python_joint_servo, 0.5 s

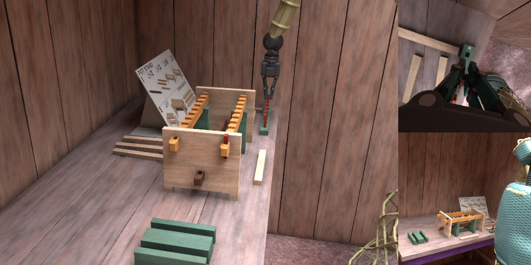R joints 138 33 -22 111 -21 -19 75, 561 -591 97, 0 0 -100, -100 6 0, 9. Torso joints 726. Base. Camera 610 1067 621, 14 -91 -40, -99 -16 0
arm.servo_j([2.414, 0.577, -0.392, 1.934, -0.370, -0.336, 1.308])
arm.gripper.move(0.009)
torso.move(0.726)
base.move(0.000, 0.000, 0.000)

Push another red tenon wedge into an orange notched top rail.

arm.servo_j([2.614, 0.476, -0.349, 2.010, -0.409, -0.490, 1.178])
arm.gripper.move(0.000)
